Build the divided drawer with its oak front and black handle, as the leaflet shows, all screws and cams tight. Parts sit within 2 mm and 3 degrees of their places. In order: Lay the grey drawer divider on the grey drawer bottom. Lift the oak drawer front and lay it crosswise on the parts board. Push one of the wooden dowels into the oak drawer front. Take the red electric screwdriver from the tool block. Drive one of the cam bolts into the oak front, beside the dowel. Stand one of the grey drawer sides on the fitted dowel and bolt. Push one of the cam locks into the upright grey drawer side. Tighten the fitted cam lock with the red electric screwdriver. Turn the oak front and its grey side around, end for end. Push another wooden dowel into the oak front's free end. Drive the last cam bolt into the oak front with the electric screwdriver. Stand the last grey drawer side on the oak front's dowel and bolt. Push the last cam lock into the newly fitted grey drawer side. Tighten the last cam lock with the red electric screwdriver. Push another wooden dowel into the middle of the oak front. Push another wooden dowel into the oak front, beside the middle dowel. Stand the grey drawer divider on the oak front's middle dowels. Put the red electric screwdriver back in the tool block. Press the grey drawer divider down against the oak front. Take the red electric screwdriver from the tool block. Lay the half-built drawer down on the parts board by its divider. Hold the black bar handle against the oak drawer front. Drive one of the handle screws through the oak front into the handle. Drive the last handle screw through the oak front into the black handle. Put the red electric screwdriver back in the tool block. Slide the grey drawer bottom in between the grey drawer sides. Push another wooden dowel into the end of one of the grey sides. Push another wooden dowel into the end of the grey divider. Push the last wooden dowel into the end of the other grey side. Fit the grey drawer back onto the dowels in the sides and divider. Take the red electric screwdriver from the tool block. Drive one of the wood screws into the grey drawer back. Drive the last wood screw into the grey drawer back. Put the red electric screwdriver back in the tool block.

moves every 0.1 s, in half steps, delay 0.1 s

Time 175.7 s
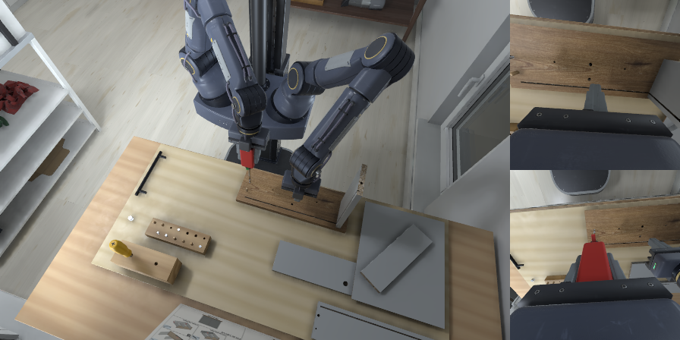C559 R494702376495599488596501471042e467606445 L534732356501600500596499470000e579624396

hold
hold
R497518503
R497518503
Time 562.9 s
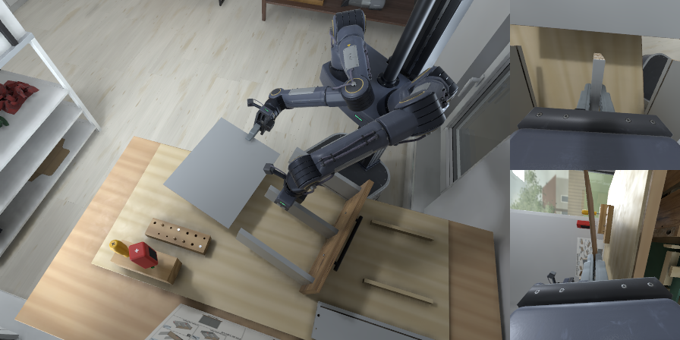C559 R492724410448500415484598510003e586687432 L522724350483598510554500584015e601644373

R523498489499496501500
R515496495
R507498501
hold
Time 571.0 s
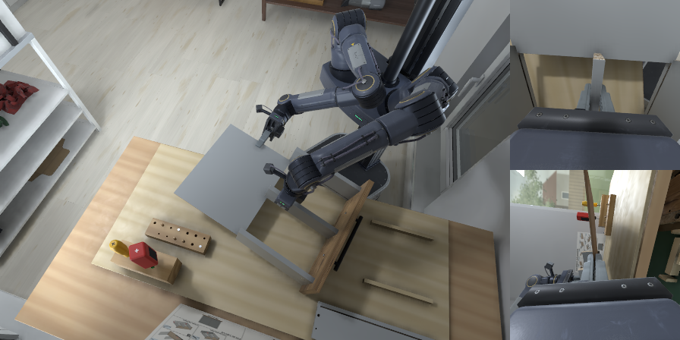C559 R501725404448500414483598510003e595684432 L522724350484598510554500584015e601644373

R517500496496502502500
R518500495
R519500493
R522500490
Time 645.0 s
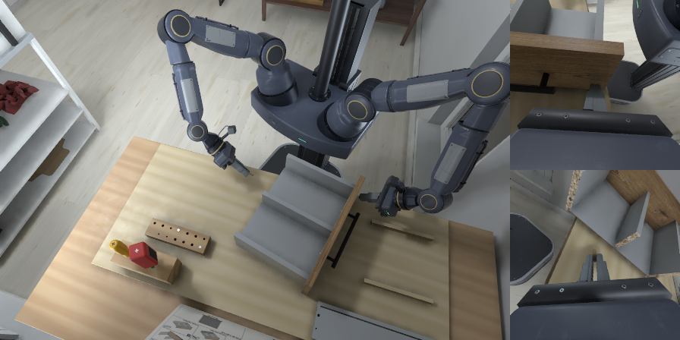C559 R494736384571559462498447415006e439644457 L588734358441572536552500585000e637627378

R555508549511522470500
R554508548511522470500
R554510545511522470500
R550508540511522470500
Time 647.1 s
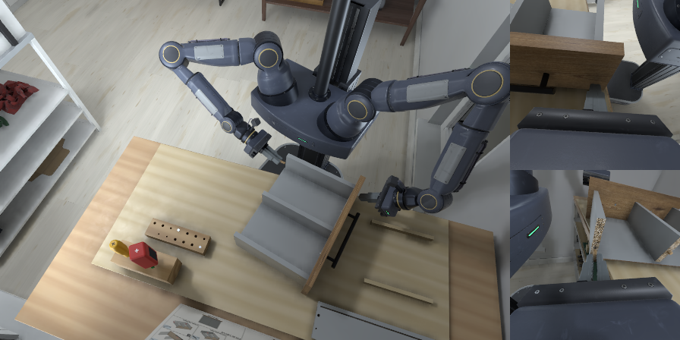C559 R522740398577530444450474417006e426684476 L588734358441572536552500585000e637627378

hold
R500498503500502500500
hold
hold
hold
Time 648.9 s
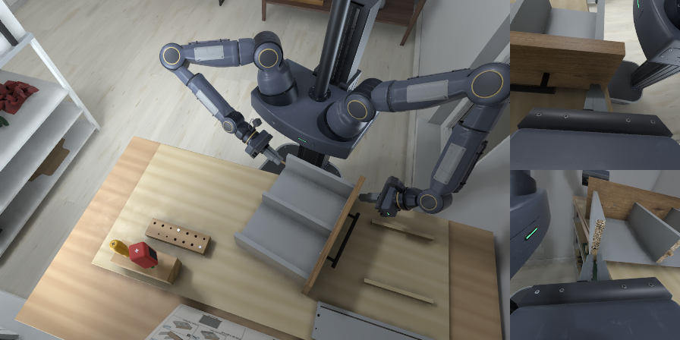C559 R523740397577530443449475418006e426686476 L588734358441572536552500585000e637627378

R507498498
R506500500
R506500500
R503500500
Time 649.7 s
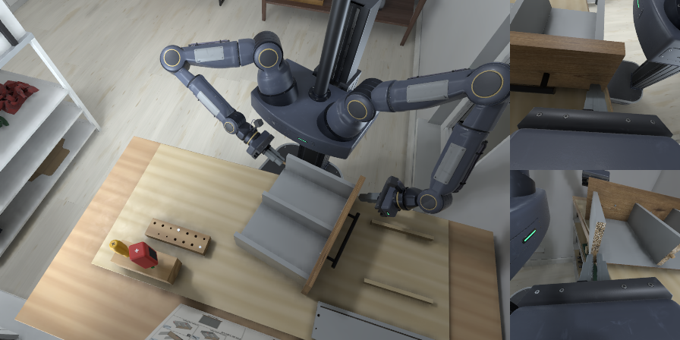C559 R525740396577530443449474418006e426688475 L588734358441572536552500585000e637627378

hold
hold
hold
hold
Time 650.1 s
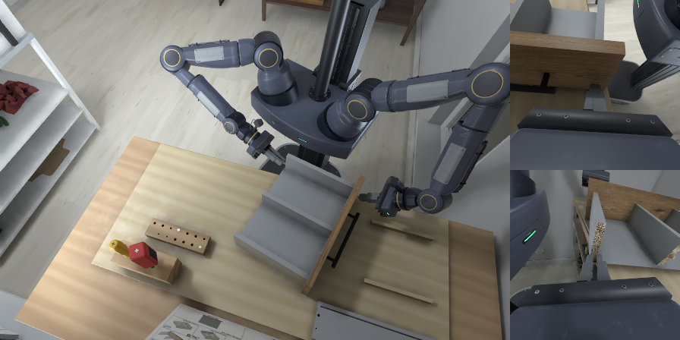C559 R525740396577530443449474418006e426688475 L588734358441572536552500585000e637627378

hold
hold
hold
hold
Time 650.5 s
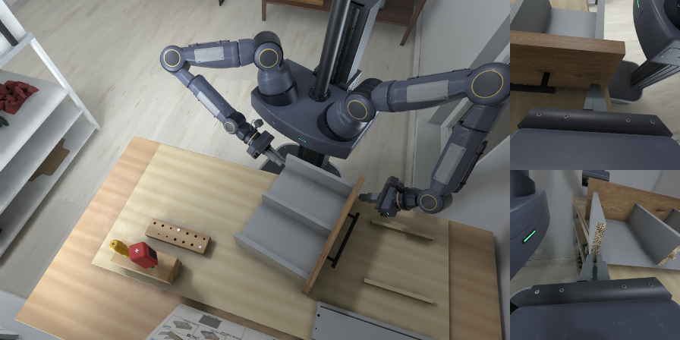C559 R525740396577530443449475418006e426688475 L588734358441572536552500585000e637627378

hold
hold
R500500503500500500512
L500498503
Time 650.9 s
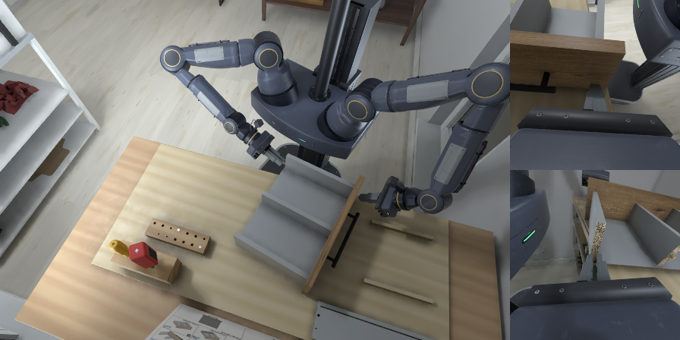C559 R525740396577530443449475418006e426688475 L588734358441572536552500585000e637627378

hold
hold
R501498501
hold
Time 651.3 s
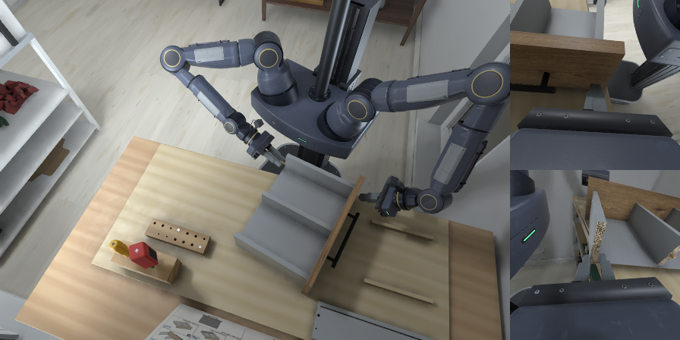C559 R525740396576530443449475418018e426688475 L588734358441572536552500585000e637627378

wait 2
R493498507 L496498507
R487496512 L492498512500498500500
R482494514 L494498510
R487496512
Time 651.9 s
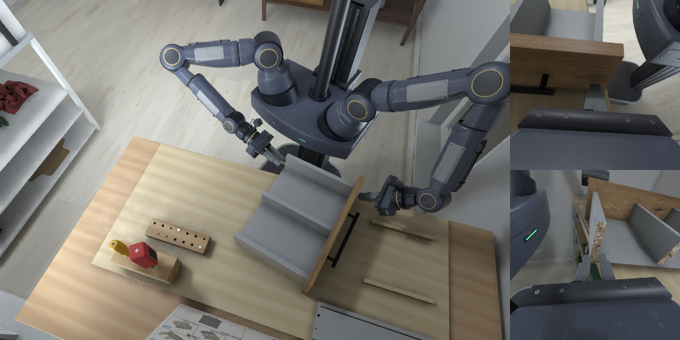C559 R524739397576530443449475418018e426686476 L587734359441572536552500585000e637626379

R491498508
R496498504
hold
hold
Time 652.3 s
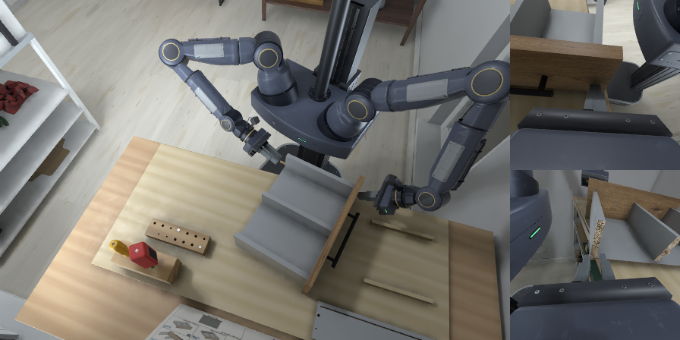C559 R521739399576530443449475418018e426683477 L587734359440572536552500586000e637626379

R501500501500500500482
hold
hold
hold
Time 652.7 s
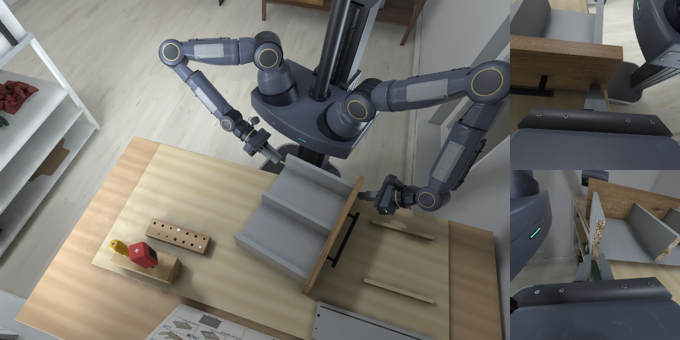C559 R522739399576530443449475418008e426683477 L587734359440572536552500586000e637626379

hold
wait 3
R506498500 L497498503
R510498495
R512498495 L496500504
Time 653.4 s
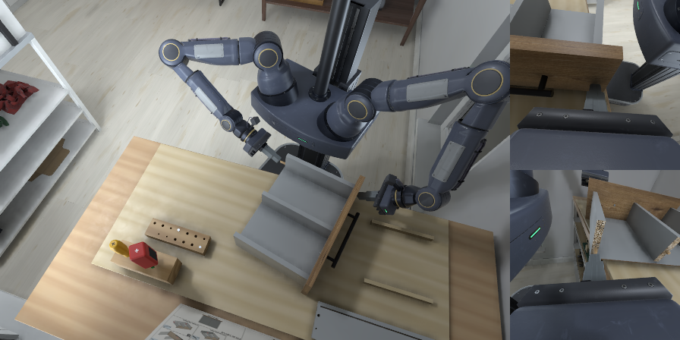C559 R522739398576530443449475418000e426683477 L587734359440572536552500586000e637626379

R512498495 L496500504
R518498492 L495500506
R521500492 L493498507
R522500490 L489498509
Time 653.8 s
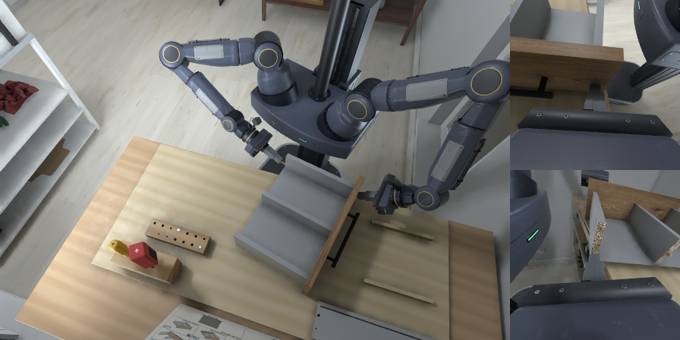C559 R523739398576531443449475418000e426685476 L586734359441572535551500586000e636626379

R523500489 L488500511
R526498486 L487500512
R527500484 L484500512
R529500483 L481500512
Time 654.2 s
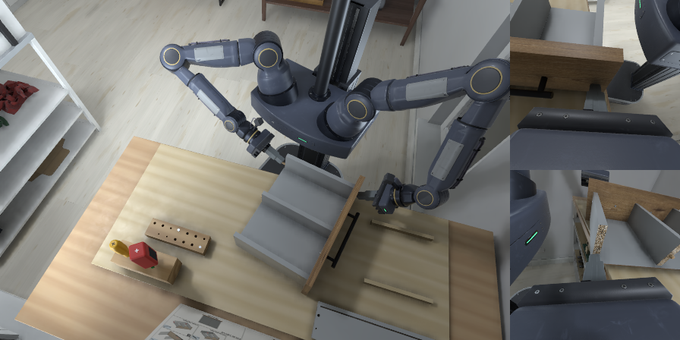C559 R525739397576531443449475418000e426687476 L586734359441573535551500586000e636625379

R533500481 L478500515
R536498481 L478500518
R537498479 L476500518
hold
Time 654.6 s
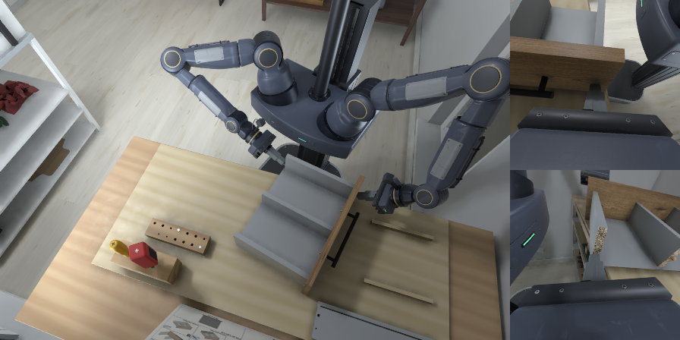C559 R526739396576532443449475418000e426690475 L586734359442574534551500586000e636625379

hold
L474500523
R530496484
hold
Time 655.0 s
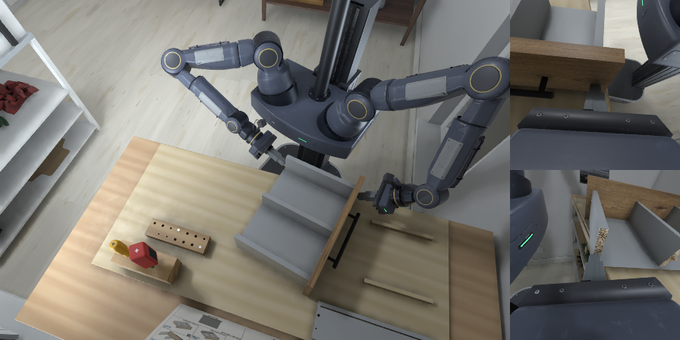C559 R527739395575533443448475418000e426691474 L586734359442575533550501586000e636625380

hold
R526496491 L477500520
R518498495 L483500517
R510498498497496497500 L490500515
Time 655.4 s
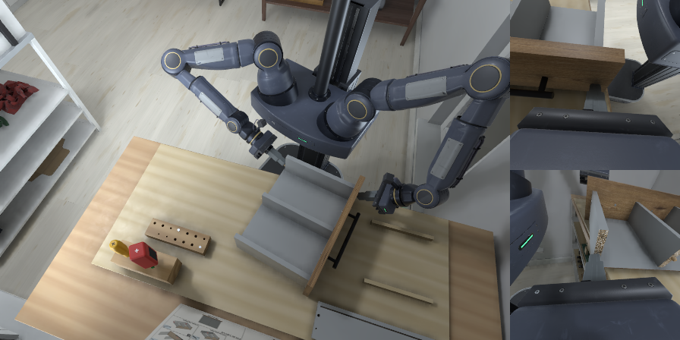C559 R527739395575532443448475418000e426691475 L586734359442574533551500586000e636625380

R503500503 L496500510
R495500506 L502500507
R489502509 L507500504
R489500509 L509498502
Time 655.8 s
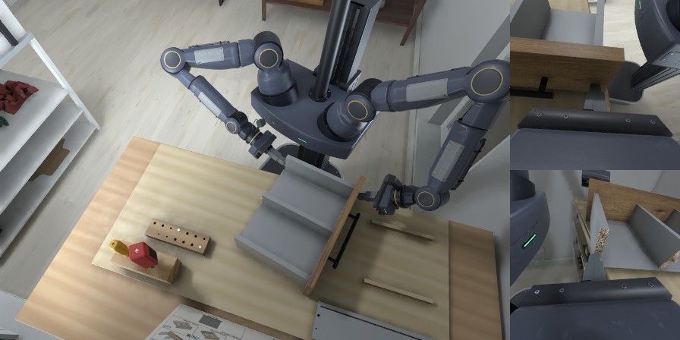C559 R526739396576531443449475418000e426689474 L587734359441572535551500586000e636626379

hold
hold
hold
hold
R488500508 L503492500
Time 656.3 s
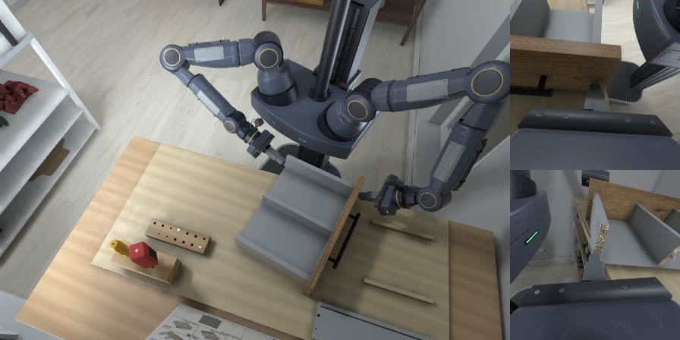C559 R525739397577531443449474418000e426687475 L588734359440572536552500586000e637626379

R475500516 L507484498
R470500519 L512470495
R477500517 L517454493
R485500511 L514432494
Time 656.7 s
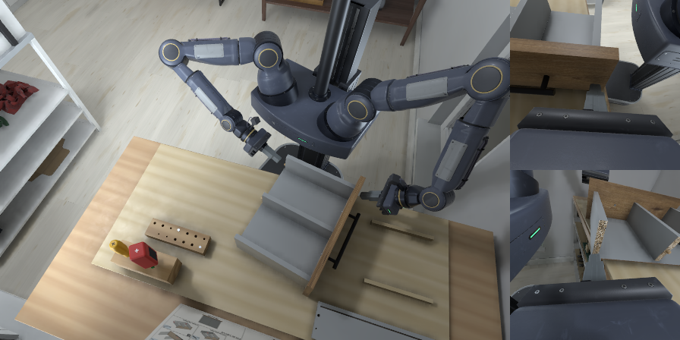C559 R521739399577531443449475418000e426682477 L589731358440572536552500586000e636624380

L508412497
L506398500
L501390501500500500500
L500392503
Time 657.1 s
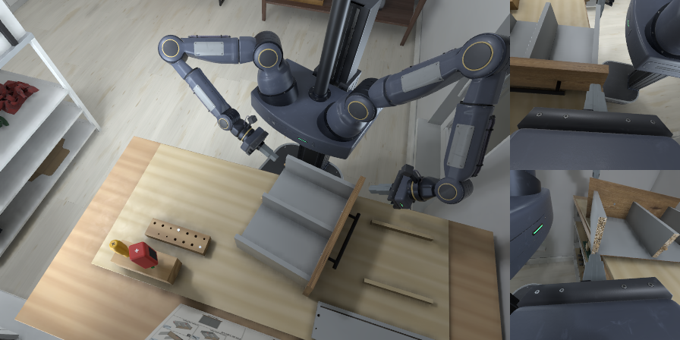C559 R519739400577531443449475418000e426680478 L591714357441572536551500586000e628614389

L499400504
L500422503
L500450503
L501476501
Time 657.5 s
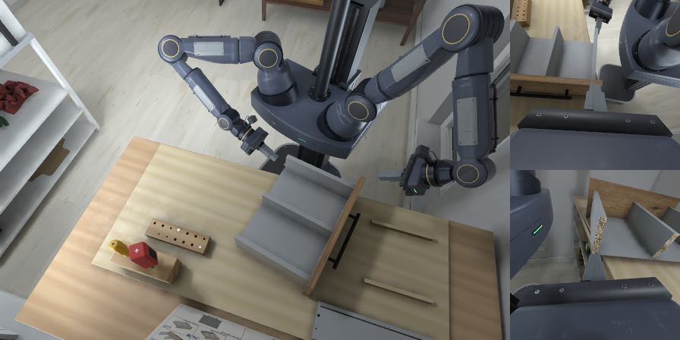C559 R519739400577531443449475418000e426680478 L591694357441573535551500586000e617606399

hold
hold
hold
hold
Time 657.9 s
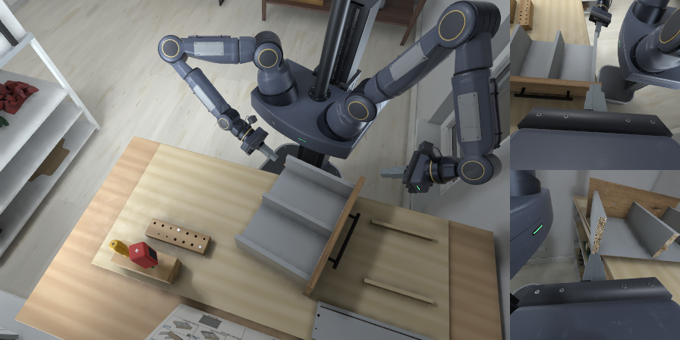C559 R519739400577531443449475418000e426680478 L591691357441572536551500586000e616605400

hold
R501500501
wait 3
B500500496
B500500483
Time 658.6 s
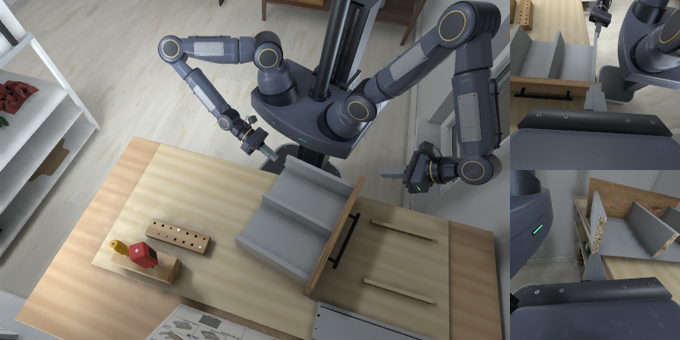C559 R519739400577531443449475418000e426680478 L591691357441572536551500586000e616605400

B499500465
B499500449
B499499439
B498499433
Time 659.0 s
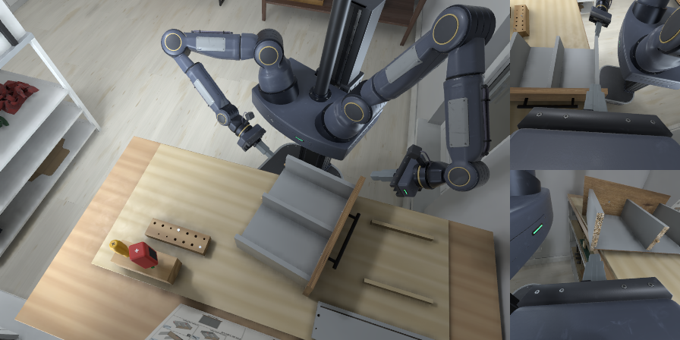C559 R514739404571531437442475422000e428680490 L582691354444572541559500581000e610605395

B498500435
B499500442
B499500454
B499500473
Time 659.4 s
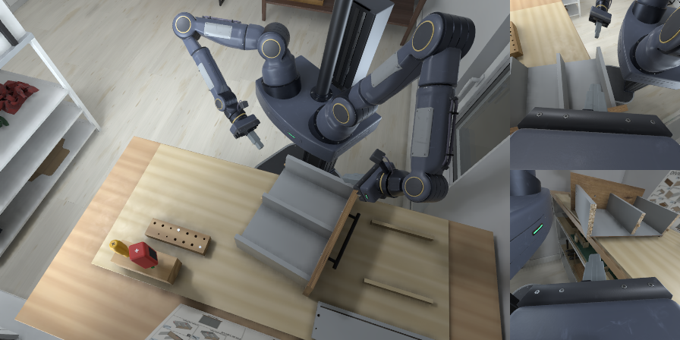C559 R504739414558531425429474434000e435680515 L562691353453572550573500569000e597605388

hold
hold
hold
hold
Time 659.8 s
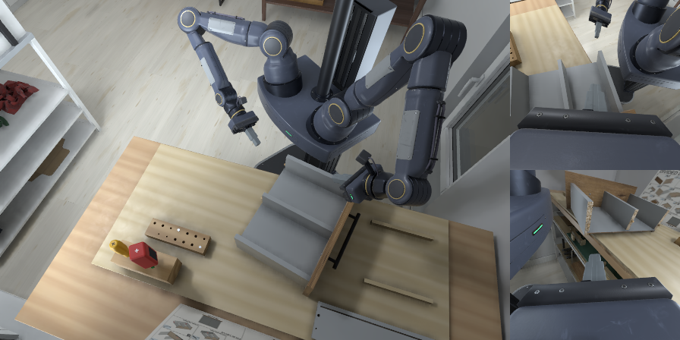C559 R502739417555531422426474438000e438680521 L557691353455572553576500565000e594605386

hold
L505506488498498496500
L508514473494496492500
L512526447488492484500
L515536425486488477500
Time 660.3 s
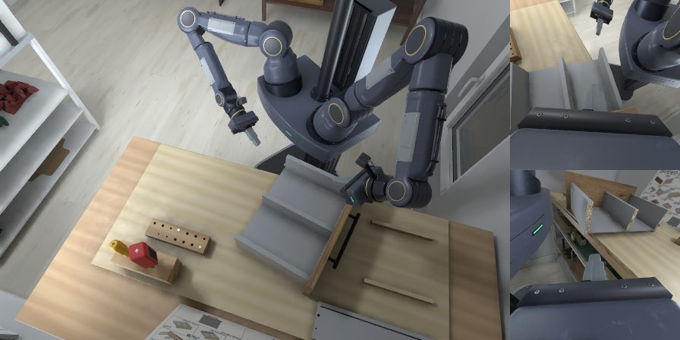C559 R502739417555531422426475438000e438680520 L557693350456574551575499566000e595606385

L520544408483486471500
L523546402481486470540
L524544404480486469540
L524544404478486470540
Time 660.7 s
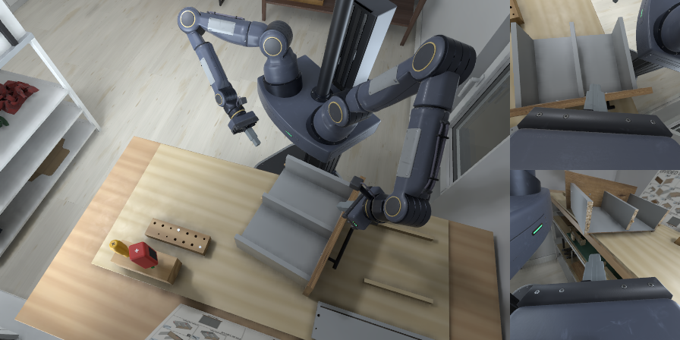C559 R502739417555531422426475438000e438680520 L560701332467587538568494573000e598611375

L524544401478486470540
L523544402480486469540
L524544401480486469540
L524544401480486469540
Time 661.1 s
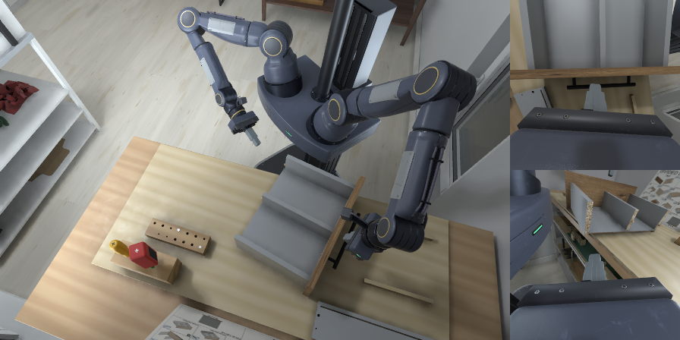C559 R502739417555531422426474438000e438680520 L564710312484596523559491580000e598618364

L525542402480484469540
L525542402480484469540
L525542402480486469540
L525542402478486467540e464558444
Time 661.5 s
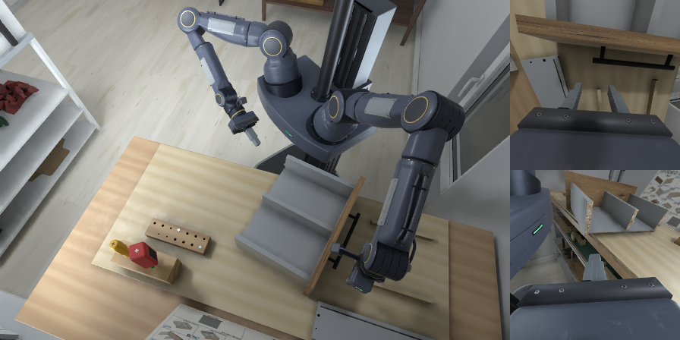C559 R502739417555531422426475438000e438680521 L568720291503600508548491587057e593627352

L527538404477486469539
L526538405478486470500
L524538404480486469500
L523538408481488470500
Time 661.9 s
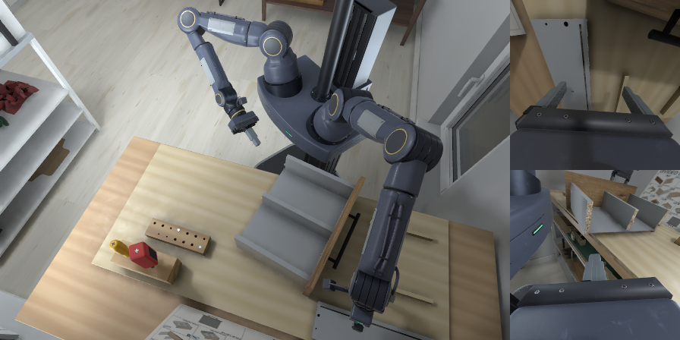C559 R502739417555531422426474438000e438680521 L573728271524597495537495593110e584640341

L517538435485490478500
L512538465491494486500
L508524488495498493500
L503508497
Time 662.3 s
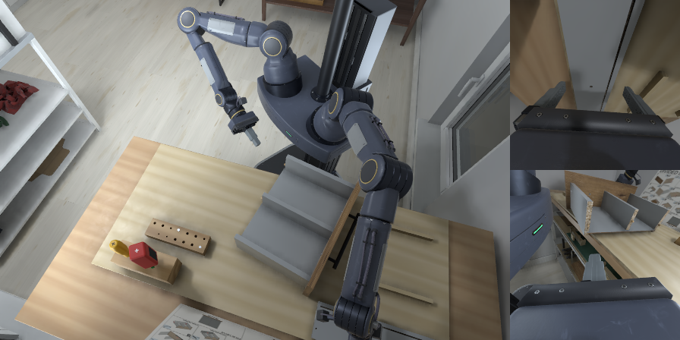C559 R502739416555531422426475438000e438680521 L576737256539591488530499595110e575655334

hold
hold
hold
hold
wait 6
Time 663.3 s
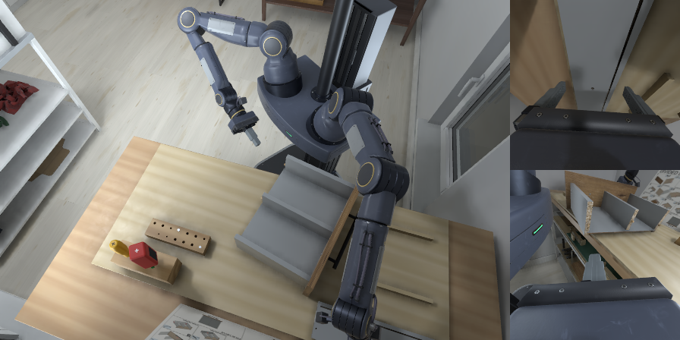C559 R502739416555531422426475438000e438680521 L576738256540591487530500595110e574657333

L500510503
L500522503
L500530503
L503526503
L503522503
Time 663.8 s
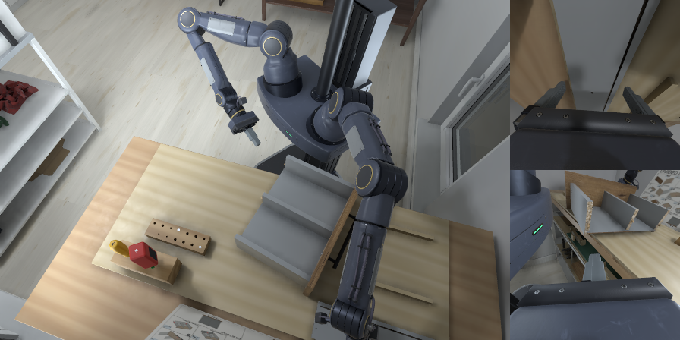C559 R502739416555531422426475438000e438680521 L576742256540591488530500595110e574659332

L500520503
L500514503
hold
hold
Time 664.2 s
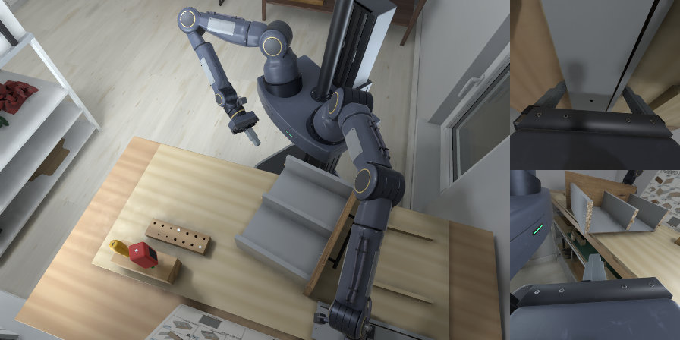C559 R502739416555531422426475438000e438680521 L576747256540591488530500595110e574662332

hold
L500496503500500500460
L500498503500500500460
L499498501500500500460
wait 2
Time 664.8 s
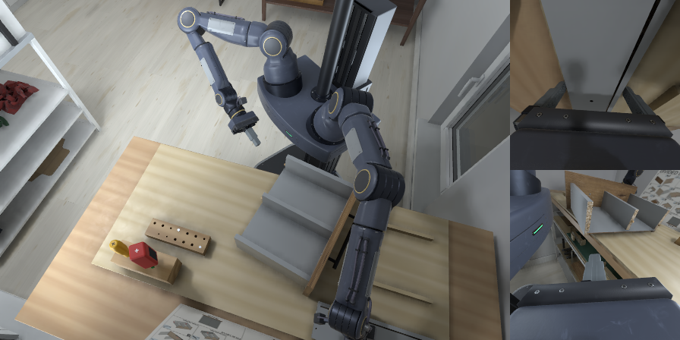C559 R502739416555531422426475438000e438680521 L576747256540591488530500595103e573662332

L500496503499500501460
L500496503499500501490
L501496501500500500490
L501498501500500500490
